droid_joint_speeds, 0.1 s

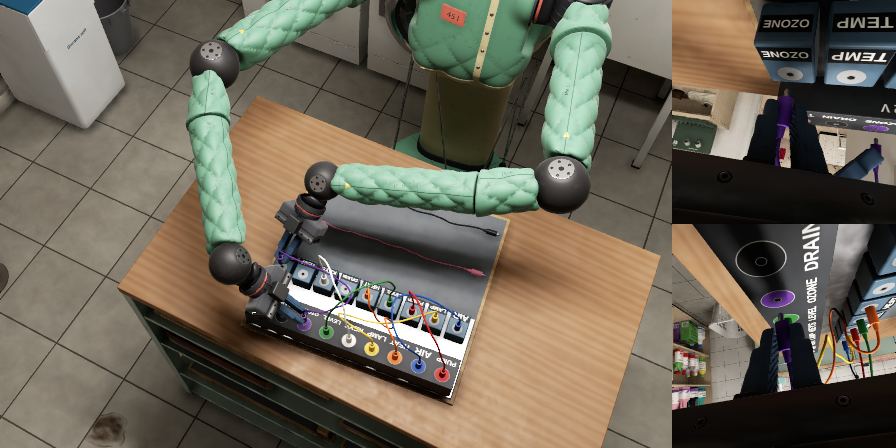R joints 87 34 -94 67 132 -62 -70, 987 -125 112, -1 71 -71, -100 0 0, 12. L joints 92 11 -102 94 45 -62 79, 859 -222 102, 66 -24 -71, 34 94 0, 12. Torso joints 659. Base. Camera 1513 183 1541, -47 -19 -86, -37 93 -1

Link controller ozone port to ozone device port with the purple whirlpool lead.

[-0.05, 0.00, 0.01, 0.00, -0.02, 0.03, -0.02, 1.00, -0.05, -0.02, -0.01, -0.03, -0.05, 0.02, 0.01, 1.00, -0.001, 0.000, 0.000, 0.00]
